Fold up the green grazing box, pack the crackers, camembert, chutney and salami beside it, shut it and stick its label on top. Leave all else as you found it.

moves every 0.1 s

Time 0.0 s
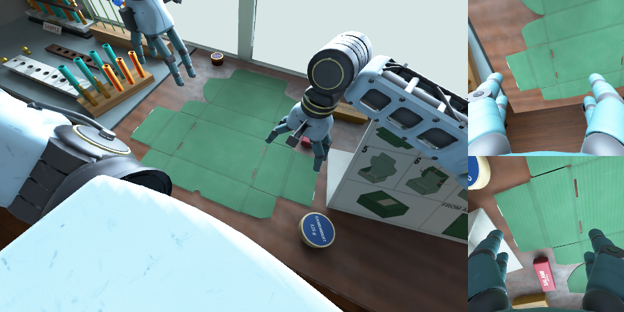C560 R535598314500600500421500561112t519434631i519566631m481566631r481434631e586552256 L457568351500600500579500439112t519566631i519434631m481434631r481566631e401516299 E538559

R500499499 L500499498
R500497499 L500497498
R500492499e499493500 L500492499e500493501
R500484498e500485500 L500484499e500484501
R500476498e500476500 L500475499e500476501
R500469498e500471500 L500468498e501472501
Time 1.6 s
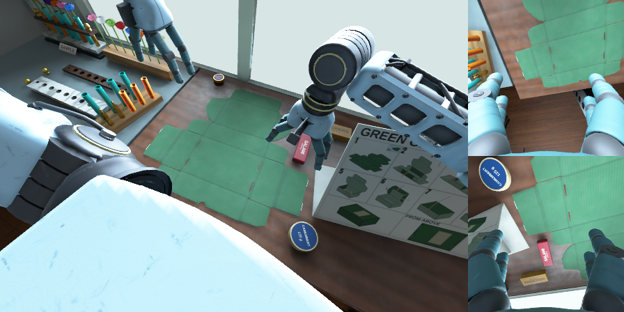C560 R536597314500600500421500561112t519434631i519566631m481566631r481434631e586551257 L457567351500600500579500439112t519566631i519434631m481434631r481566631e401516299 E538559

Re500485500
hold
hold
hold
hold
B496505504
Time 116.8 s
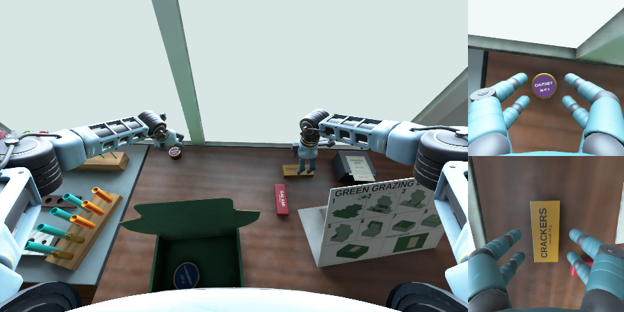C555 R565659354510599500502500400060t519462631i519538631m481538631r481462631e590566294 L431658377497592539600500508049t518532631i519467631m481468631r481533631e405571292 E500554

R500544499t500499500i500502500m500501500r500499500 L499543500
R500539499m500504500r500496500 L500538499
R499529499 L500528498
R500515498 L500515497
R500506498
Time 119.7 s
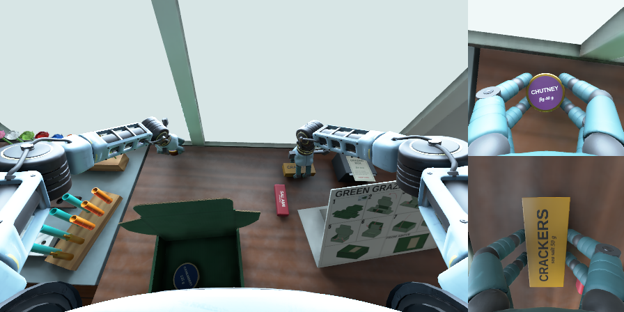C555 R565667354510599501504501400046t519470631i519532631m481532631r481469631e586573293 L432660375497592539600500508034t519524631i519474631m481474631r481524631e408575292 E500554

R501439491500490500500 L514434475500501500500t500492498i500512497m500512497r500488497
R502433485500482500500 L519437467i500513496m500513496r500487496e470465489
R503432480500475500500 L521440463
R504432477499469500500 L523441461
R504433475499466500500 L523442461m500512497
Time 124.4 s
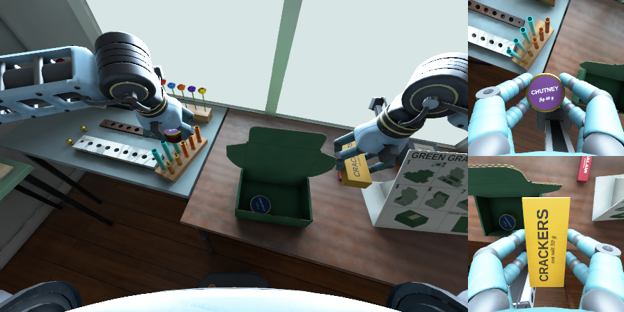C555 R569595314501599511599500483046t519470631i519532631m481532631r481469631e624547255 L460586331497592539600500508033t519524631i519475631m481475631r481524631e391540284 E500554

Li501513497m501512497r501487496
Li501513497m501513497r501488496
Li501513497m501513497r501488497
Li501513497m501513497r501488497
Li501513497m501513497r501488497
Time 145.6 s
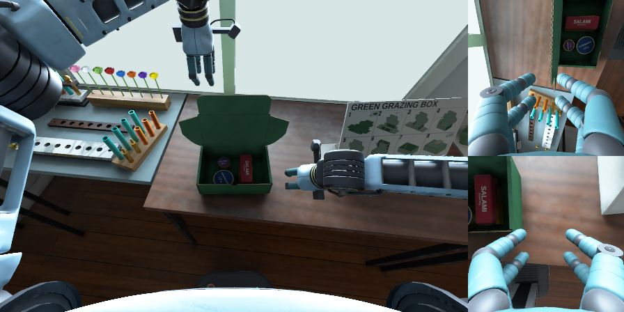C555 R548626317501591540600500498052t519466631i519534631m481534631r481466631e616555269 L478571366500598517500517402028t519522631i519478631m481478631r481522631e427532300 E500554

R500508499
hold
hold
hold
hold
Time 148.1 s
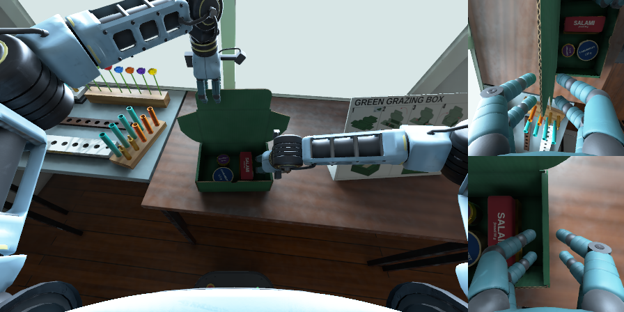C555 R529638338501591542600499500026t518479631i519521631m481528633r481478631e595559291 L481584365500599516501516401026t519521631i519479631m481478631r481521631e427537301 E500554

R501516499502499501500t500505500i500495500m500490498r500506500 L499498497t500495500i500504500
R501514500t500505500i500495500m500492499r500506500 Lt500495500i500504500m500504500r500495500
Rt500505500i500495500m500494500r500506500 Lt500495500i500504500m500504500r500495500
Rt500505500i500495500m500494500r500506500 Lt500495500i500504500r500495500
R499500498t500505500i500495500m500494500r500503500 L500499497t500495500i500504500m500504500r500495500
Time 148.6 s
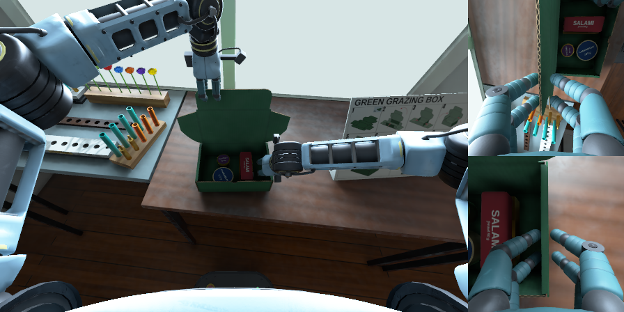C555 R529643338499590543600500501010t518487631i519513631m481515631r481487632e595562291 L481584364500599516501516401011t519512631i519485631m481485631r481513631e427537301 E500554

Rt500499500i500495500m500494500r500500499 Lt500495500i500504500m500504500r500495500
Ri500495500m500494500r500500499 Lt500495500i500505500r500495500
Ri500499500m500494500 L500500499t500495500i500505500m500504500r500495500
R500500499t500504499i500495498m500495498r500506498 Lt500496500i500505500m500504500r500495500
Rt500516493i500477488m500478488r500524489 Lt501500500i500499500
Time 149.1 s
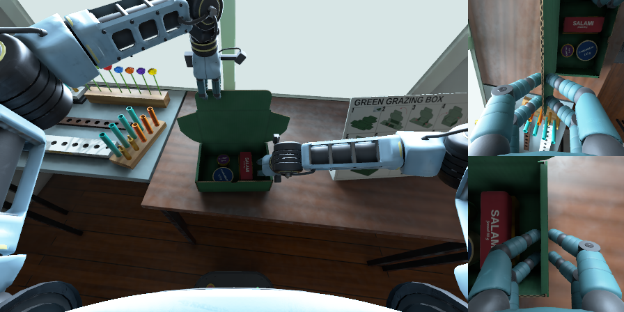C555 R529643338499590543600500501006t519487631i519510631m481509632r481487631e595562291 L481584364500599516501516401000t519506631i519490632m481489631r481507631e427537301 E500554

Rt500526486i500464474m500465474r500538475 L499501498504500500500t500499499i500501499m500499500r500499499
R500500499t500530481i500459465m500459465r500542466 L499502498513500500500t500490494i500516492m500514493r500485492
R500500499i500460466m500460466r500541467 L499503495523500500500t500479488i500533480m500530482r500470480
Rt500528482 L499504489533500500500t500471480i500543465m500541467r500460466
L499507484538500500500t500473481
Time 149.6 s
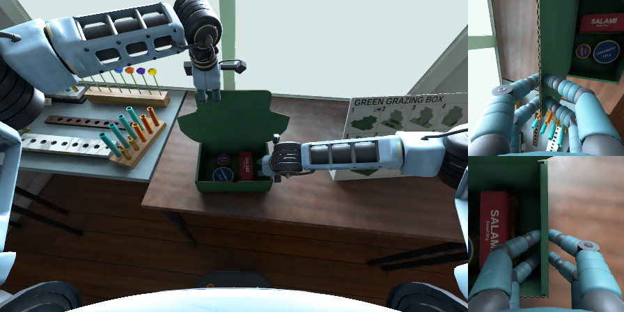C555 R529643338499590543600500501002t519489630i519508630m481508630r481489631e595562291 L481585364499593537501537407000t519503629i519491631m481491630r481504630e419535299 E500554

R500500499 L499510482538500500500r500463467
L499514483534501500500t500475483m500541466r500464468
L499519485529501500500r500464469
L499524488523501500500
L499529492515500499500t500476483m500541467r500464469
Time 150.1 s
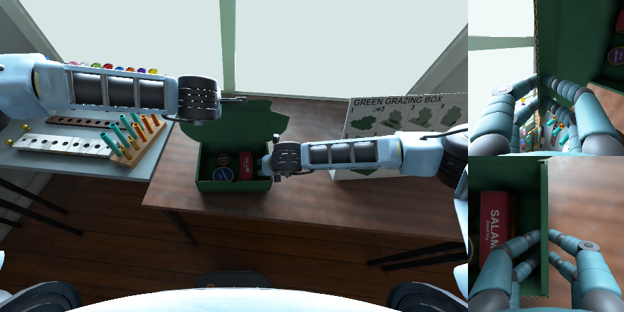C555 R529643339499590543600500501002t519489630i519508630m481508630r481489631e595562292 L481589358499562578500578438000t519502628i519490631m481490631r481502629e410536297 E500554

L499530496508500500500
L499522499504500500500
Lt500474481i500541467m500539469r500463466
Lt500473480i500540468m500538470r500462465
hold
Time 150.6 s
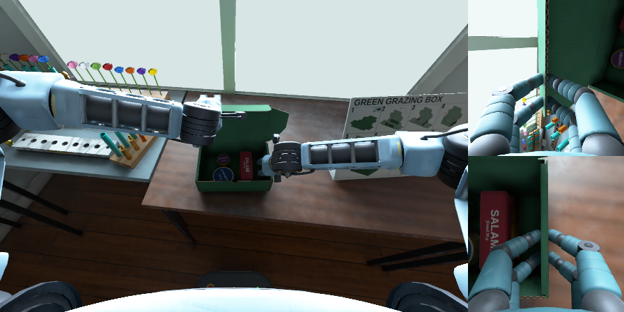C555 R529643339499590543600500501002t519489630i519508630m481508630r481489631e595562292 L481594357500557582500582443000t519504630i519492630m481492629r481504630e410540297 E500554

hold
L499510499497499500500t500482489i500527484m500525485r500473481
L499517498496499500500t500497499i500505498m500505498r500495498
L499523497496500500500t500502500i500498500m500498500r500502500
L499526497496500500500t500503499i500496500m500496500r500503499
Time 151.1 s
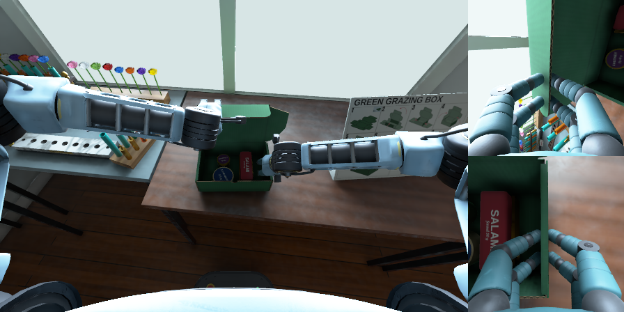C555 R529643339499590543600500501002t519489630i519508630m481508630r481489631e595562292 L481599356500559581501581441001t519507631i519490630m481490629r481507631e411541298 E500554

L499525496495500500500t500508499i500492500m500492500r500509499
L500524495494500500500t500515499i500486500m500485501r500516499
L500521495493500500500t500516500i500486500m500484501r500516499
L500519496493500500500t500508501i500488500m500486501r500509500
L499516497494500501500i500493500m500490501r500502501
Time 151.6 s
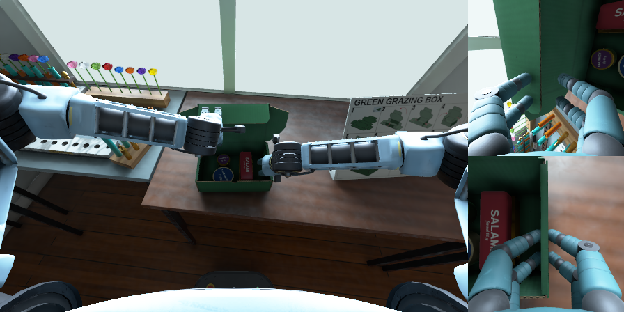C555 R529643338499590543600500501002t519489630i519508630m481508630r481489631e595562292 L481608354500565576501576435035t519523630i519471631m481471630r481523630e411545298 E500554

L499512498495500501500t500498501
L499501500i500501501m500498501
L500488502496499500500i500504500m500501500
L500471503495499500500i500506500m500503500
L499457501494500500500i500506500m500503500
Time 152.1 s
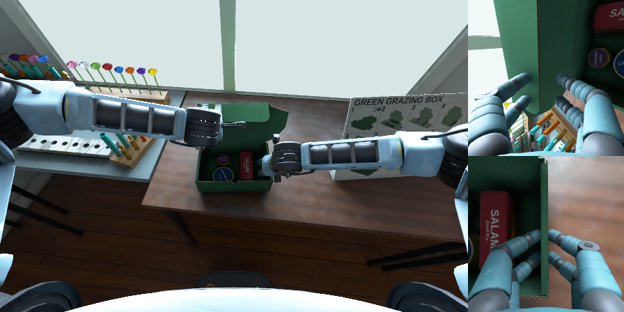C555 R529643338499590543600500501002t519489630i519508630m481508630r481489631e595562291 L481604354499570572501572430033t519521631i519472631m481469631r481522631e411543298 E500554

L494449484492500500500i500505500m500505500
L489449468491500500500i500504501m500508500
L490463468493500500500i500504500
Lm500505500
Lm500503500
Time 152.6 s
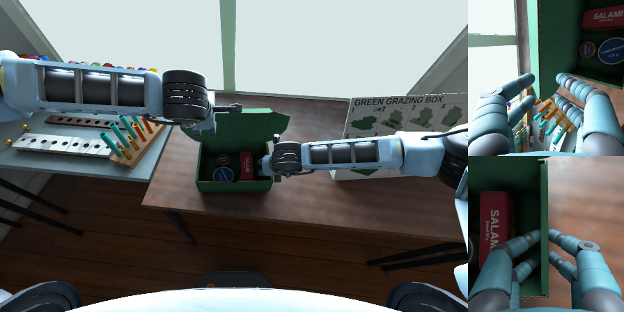C555 R529643338499590543600500501002t519489630i519508630m481508630r481489631e595562292 L478589346500576565501565424027t519521631i519478631m481477631r481522631e405535293 E500554

hold
hold
Rt500528483m500461467r500541466
hold
hold
L501499499
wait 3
Rt500522488i500467477m500468478r500534477 L482504501492498495500
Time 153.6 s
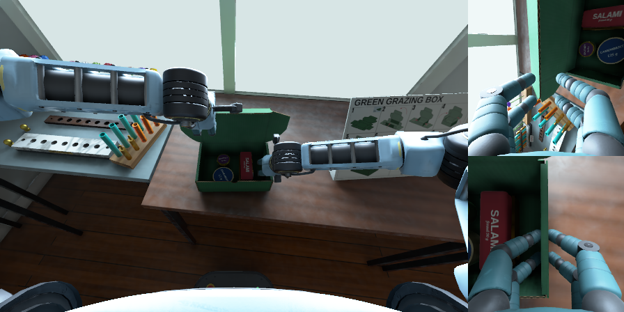C555 R529643338499590543600500501002t519489630i519508630m481508630r481489631e595562291 L478588345500576565501565424027t519521631i519478631m481478631r481522631e405534293 E500554

R500499499t500508497i500488494m500488494r500513494 L463508503484496489500
Rt500499500i500501500m500501500r500499500 L444512505477494483500e452515468
Rt500497500i500503500m500503500r500497500 L435514506474493480500
Rt500495500i500505500m500505500r500495500 L432516508472492479500
R500495499t500491500i500512500m500512500r500491500 L434521512472492479500
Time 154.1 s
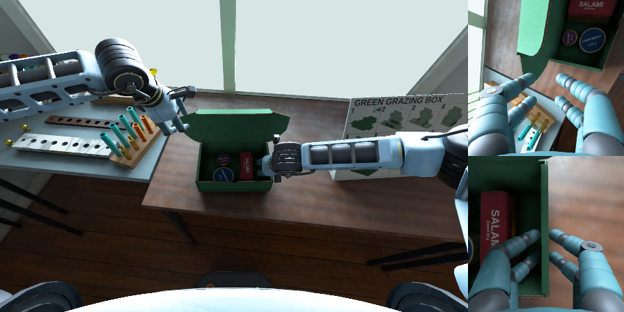C555 R529643338499590543600500501012t519484630i519512631m481512631r481485631e595562291 L455595348516592536521532408027t519521631i519478631m481479631r481522631e388541281 E500554

R501476496r500493500 L443530520472492479500
R503455494500497501500t500496501i500507500m500507500 L456540528473492479500
R511446501499488502500 L474549534475493481500
R521451510498476502500 L490552535478494484500
R529464521497467503500 L510545527485497489500
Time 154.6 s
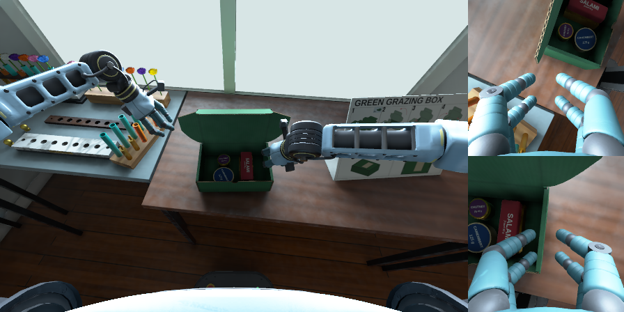C555 R532628338493591542599501513026t519479631i519521631m481521631r481479631e603554286 L441611358539592506533492406027t519521631i519478631m481479631r481522631e391552284 E500554

R533475528496461504500 L524533516493499494500
R534482532496460505500 L529521506498501498500
R534484534497459505500 L526513501501501500500
R533486534498459505500 L517507499
R531487535498458505500
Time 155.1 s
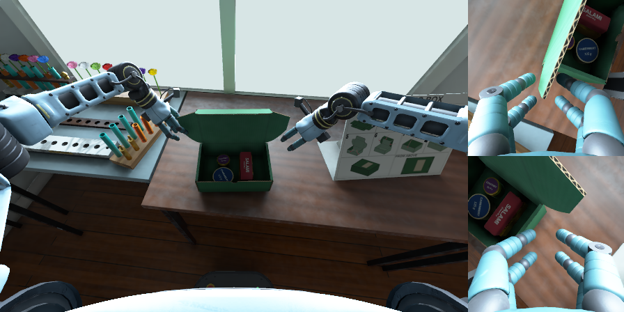C555 R546620353467592523573510568026t519479631i519521631m481521631r481479631e609552279 L450621362544590500532484407027t519521631i519478631m481479631r481522631e399557292 E500554

R527489534497458505500
R519492532498459505500
R501498524499468504500
R483505514501478503500
R475509506501488501500e475504519
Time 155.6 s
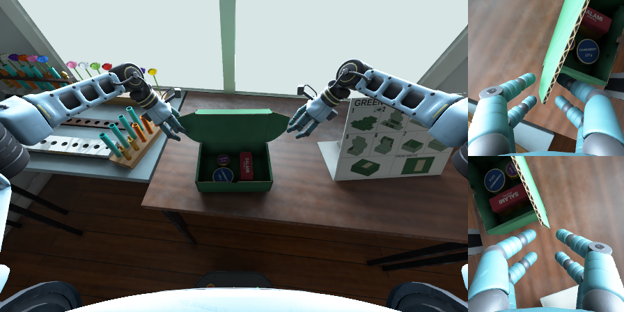C555 R549619363455590501533515593026t519479631i519521631m481521631r481479631e598556289 L451621362543590500533485407027t519521631i519478631m481479631r481522631e399557291 E500554

R477509501501494500500 Le502498501
R485506499
hold
hold
hold
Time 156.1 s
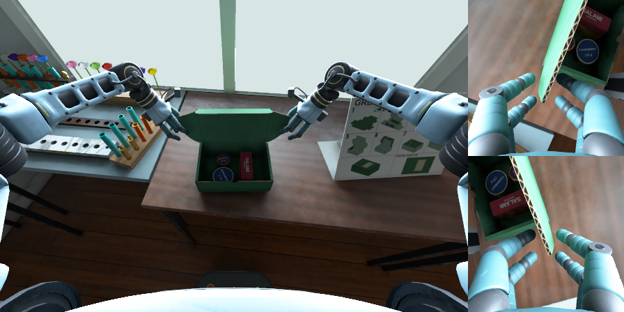C555 R544621363456590500530514594026t519479631i519521631m481521631r481479631e594556292 L451621362544590500532485407027t519521631i519478631m481479631r481522631e399556291 E500554

R500499499
hold
Rt500506500i500495500m500495500r500505500 Lt500495500i500505500m500505500r500495500
hold
Rt500506500m500495500 Lt500495500m500505500r500495500
Rt500506500i500495500m500495500r500505500 Lt500495500i500505500m500505500r500495500
Rt500506500i500495500m500495500r500505500 Lt500495500i500505500m500505500r500495500
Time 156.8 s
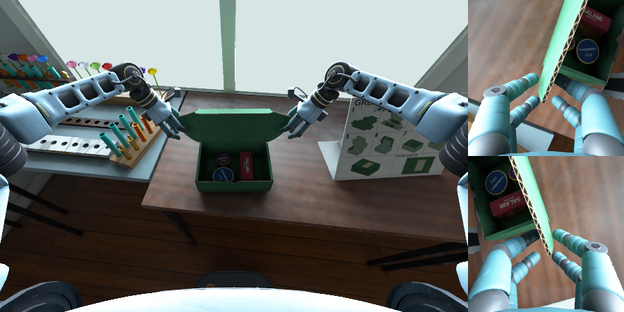C555 R544620363456590500530514594014t519486631i519516631m481516631r481484631e594556292 L451621362544590500532485407016t519515631i519483631m481484631r481516631e399556291 E500554

Rt500506500i500495500m500495500 Lt500495500m500505500r500495500
Rt500506500i500495500m500495500r500505500 Lt500495500i500505500m500505500r500495500
Rt500506500i500495500m500495500r500505500 Lt500495500i500505500m500505500r500495500
Ri500495500m500495500r500505500 Lt500495500m500505500r500495500
Rt500501500i500500499m500495500r500505500 Lt500495500i500505500m500505500r500495500
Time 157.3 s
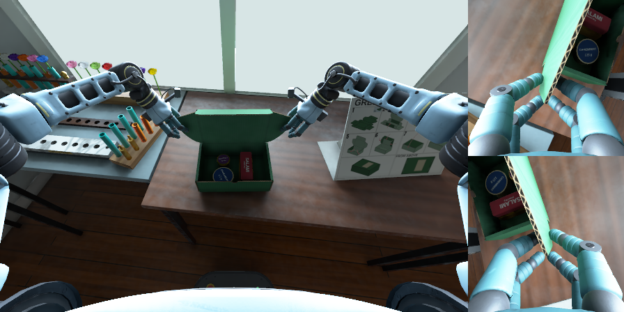C555 R544620363456590500530514594001t519494632i519511632m481509631r481491631e594556292 L451621362544590500532485407002t519508631i519489631m481491631r481509631e399556291 E500554

Ri500500499m500496500r500505500 Lt500499500i500499500m500505500r500495500
Rt500508496i500489495m500492496r500508496 Lt500489494i500518491m500516492r500484491
Rt500520489i500471484m500476484r500524485 Lt500478486i500533478m500530478r500469478
Rt500528480i500459470m500463469r500536470 Lt500471479i500542465m500539465r500461464
R500499497499503500500t500529478i500458465m500462466r500538466 L500499496499498500500t500473480r500462466
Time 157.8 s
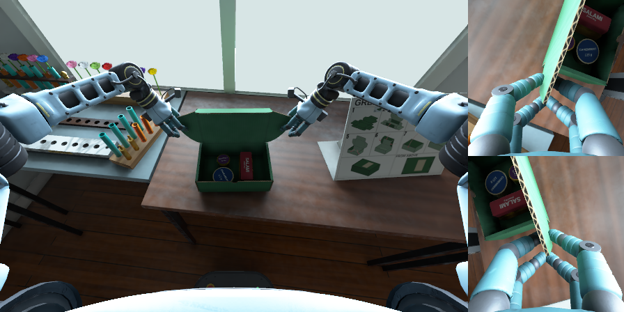C555 R544621363456590500530514594000t518496631i519509631m481505630r481495630e594556292 L451621362543590500532485407000t519505630i519492630m481495630r481505630e399556291 E500554

R500499493497508500500t500529479i500458466r500537467 L500498493497493500500t500473481r500462466
R498498486493517500500 L502498487493483500500
R496498479488528500500t501528480 L504498480488471500500
R492498473484537501500 L509498473484462499500
R487499469482543501500 L513498470482457498500
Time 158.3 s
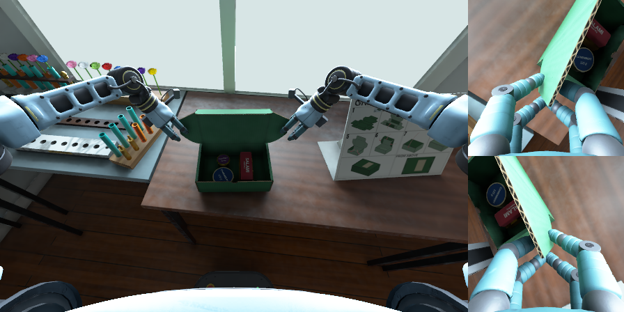C555 R542620358456590502554524581000t518497630i519509631m481504630r481495630e599554289 L452620357543590502556475421000t518504630i519492630m481495630r481505630e395555288 E500554

R482499469481545502500 L519498470481456498500
R477499472480544502500 L524498472481456498500e494490496
R474500477481542503500e502494499 L527499477481458498500e500489500
R472500482483538503500e496492503 L529499482483461497500e503494503
R473501486487532503500e494492505 L528500486487468497500t501472480i500539468e506493505
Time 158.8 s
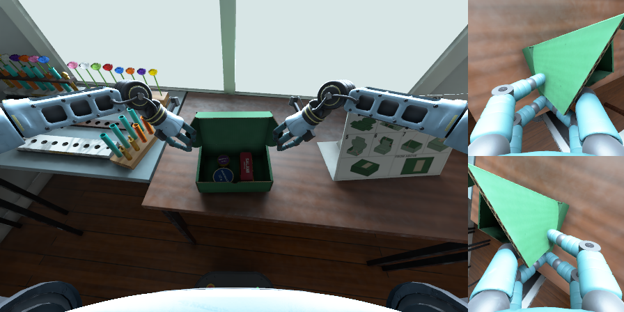C555 R533621348456590507587541527000t518495631i519508630m481504630r481495630e603551286 L462621347543590506588459476000t518506630i519493629m481495630r481505630e392551286 E500554

R475502490491525503500i500460468e493494506 L525501490491475497500
R481507490500516502500 L518506490500484498500
R489514487511507501500 L510513487512494499500
R496521483521499500500 L504520483521501500500
R499525482526496500500 L501524481526504501500
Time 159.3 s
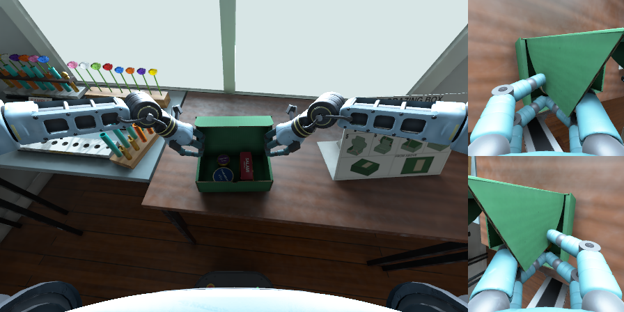C555 R527623344457588522590542509000t519495631i519507629m481504630r481495630e604549285 L468623344542588521591458494000t520506630i519493629m481495630r481505630e390549285 E500554

R501526484526493499500 L500525482526507501500
R504525487523491498500 L497524486523509502500t499471480i500538470
R505520491517492498500 L496519490517509502500
Rt499530478i500461470 L496512494
L498507497
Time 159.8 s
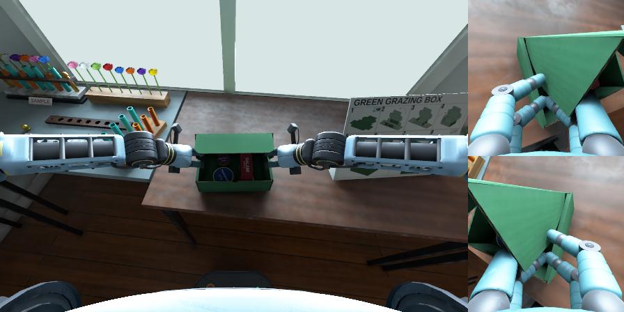C555 R528631340456578544590534529000t519495631i519507629m481504630r481495630e610554279 L467631339543579543590466473000t519506630i519493629m481495630r481505630e385554279 E500554

R500504499500498500500
hold
R500503500499499500500
L500502499
hold
Lt499477486i500531480m500531477r500469477
Lt500492496i500511495m500512494r500488494
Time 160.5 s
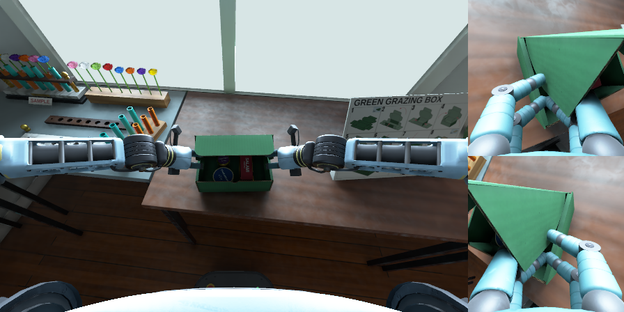C555 R528631339456578545589533530000t519495631i519508629m481504630r481495630e610554279 L467631339543579544590467472000t519506630i519493629m481495630r481505630e385554279 E500554

Lt500501500i500499500m500499500r500501500
Lt500503500i500497500m500497500r500503500
Lt500504500i500495500m500495500r500505500
Lt499518500i500482501m500484500r500516500
Lt499530499i500466500m500472500r500528500
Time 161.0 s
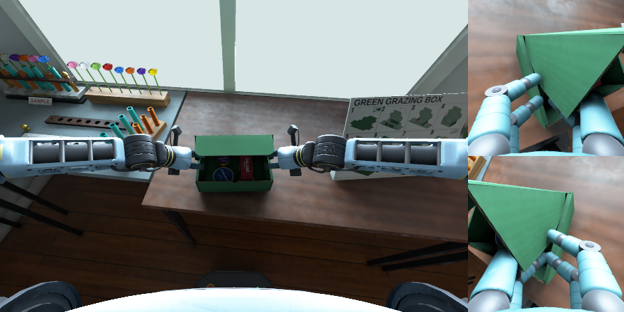C555 R528631339456578545589533530000t519495631i519508629m481504630r481495630e610554278 L467632338543579543590466472021t519518631i519481630m481485631r481515631e385554279 E500554

Lt499534500i500458499m500465501r500535501
Li500475500m500473500r500527500
Li500490500
hold
hold
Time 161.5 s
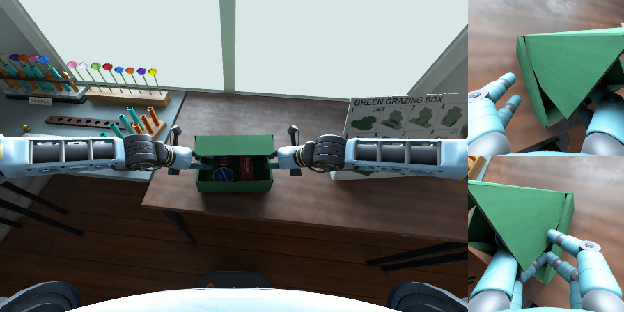C555 R528631339456578544589533530000t519495631i519508629m481504630r481495630e610554278 L467632338543579543590466472079t518547631i519452631m481454631r481546631e385554279 E500554

L500500497501500501500i500501500
L498501486504500501500
L495501472506499501500
Rt500531477i500462471 L485497461506492501500
L473492459502484501500
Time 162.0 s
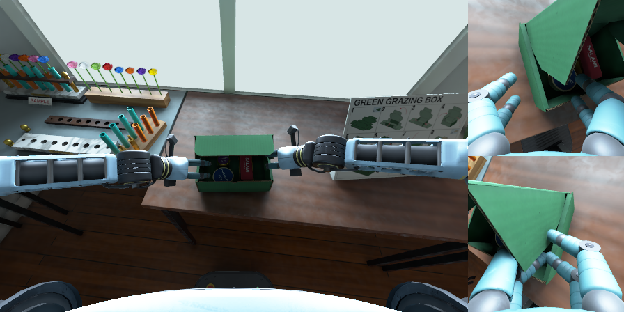C555 R528631339456578544589533530000t519495631i519508629m481504630r481495630e610554278 L464632329540577549592469475078t518547631i519453631m481454631r481547631e381557273 E500554

L462485472493475502500
L456479488485468502500
L459472503479463503500e496482495
Re498499503 L467466510476462503500e504478511
L483456517476462503500e514474529
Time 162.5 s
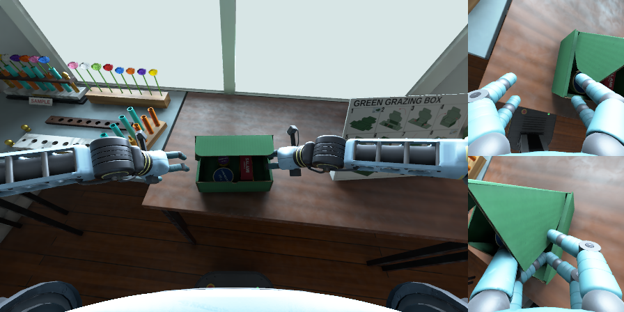C555 R528632340456578544589533530000t519495631i519508629m481504630r481495630e610554279 L449624326517588545594471520078t518547631i519453631m481453631r481547631e376554264 E500554

L499446522477463502500e525471542
L512439525477464502500
L521438525477465502500
L533445523477464502500
L545457521477464502500
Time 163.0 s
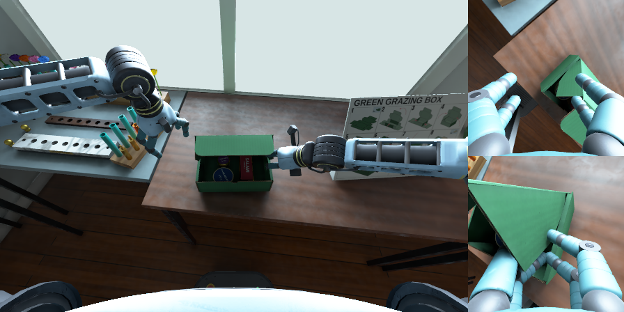C555 R528631339456578544589533530000t519495631i519508629m481504630r481495630e610554279 L451601336498598517569489572078t518547631i519453631m481453631r481547631e390542283 E500554

L557474516479466502500
L565488512480468502500
L568498509482469502500
L568504508482470502500
Rt499531476i501462472 L564514507483471501500
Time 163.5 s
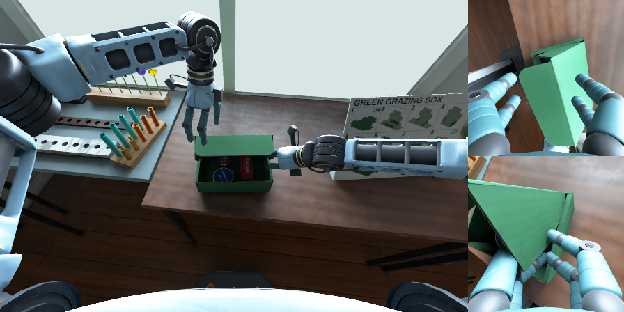C555 R528631339456578544589533530000t519495631i519508629m481504630r481495630e610554278 L477595341494599485528516595078t518547631i519453631m481453631r481547631e421540301 E500554

L558525506485474501500
L542534504489480500500
L526537502493486500500
L513533500496491500500
L506526500
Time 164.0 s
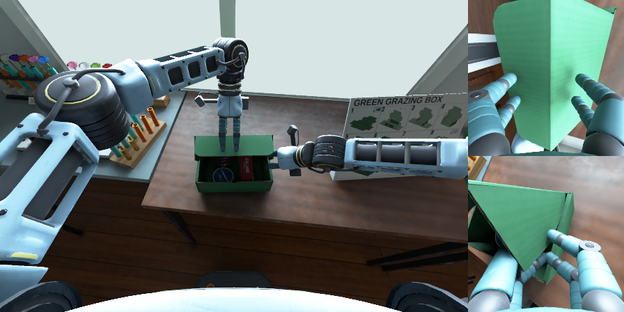C555 R528632339456578544589533531000t519495631i519508629m481504630r481495630e610554278 L494608342499594466500534594078t518547631i519453631m481453631r481547631e442549304 E500554

L502516500
L501509500500499499500
hold
L499501499
hold
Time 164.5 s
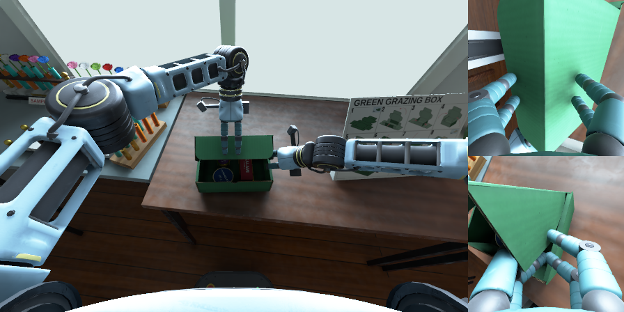C555 R528632339456578544589533531000t519495631i519508629m481504630r481495630e610554278 L495611342500594466499534594079t518547631i519452631m481453631r481547631e444552304 E500554

Li500501501
Rt500518490i501479489m500478487r500522487
Rt500501500i500501500m500501500r500501500
Rt500498500i500502500m500502500r500498500
Rt500496500i500504500m500504500r500496500
Rt500488499i500511501m500509500r500490500 Lm500501500
Rt500485499i500515501m500511500r500489500 Li500502500
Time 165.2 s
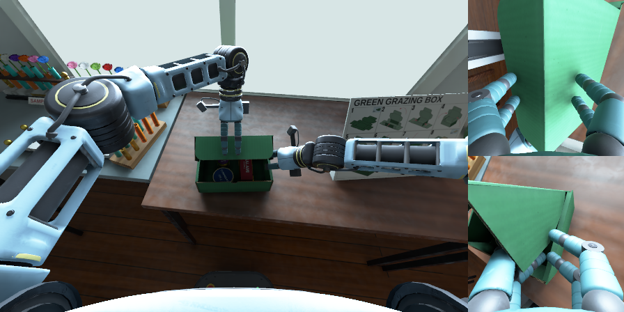C555 R528632339455578544589534530007t519489631i519513630m481509630r481490630e610554278 L495611342500594466499534594079t518547631i519452631m481453631r481547631e443552304 E500554

Rt500487499i500511501m500510501r500490501
Rt500496500i500502500
Ri500498500
Rm500502500
R502498487t500501500r500499500
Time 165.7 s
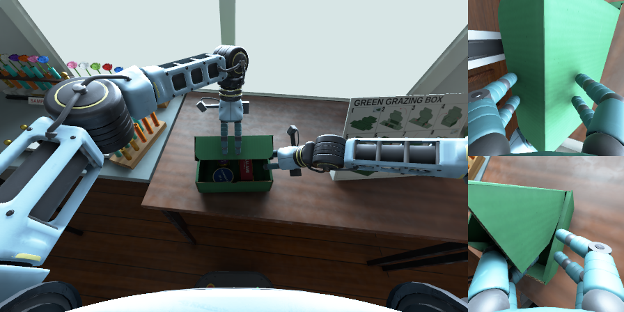C555 R528632339455578543589534530025t519479631i519520631m481519631r481481631e610554278 L495611342500594466499534594078t518547631i519453631m481453631r481547631e443552304 E500554

R505496466t500501500
R517492454
R533486456 Lm500501501
R548481468 L499501497502500501500i500502499
R557478479 L499503494505499501500
